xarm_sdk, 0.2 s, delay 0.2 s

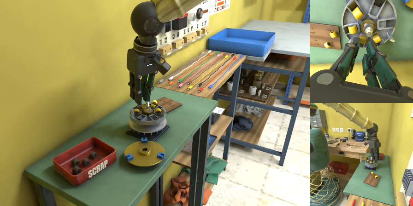R 779 -218 959, 18 -11 -98, 54 84 1, 17. Camera 473 424 1294, 33 -83 -46, -93 -37 -1
arm.set_servo_cartesian([779.2, -217.7, 958.7, 179.7, 12.5, 147.0])
arm.set_gripper_position(131)

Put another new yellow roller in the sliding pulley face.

arm.set_servo_cartesian([780.0, -275.4, 990.3, 179.7, 12.6, 169.2])
arm.set_gripper_position(129)
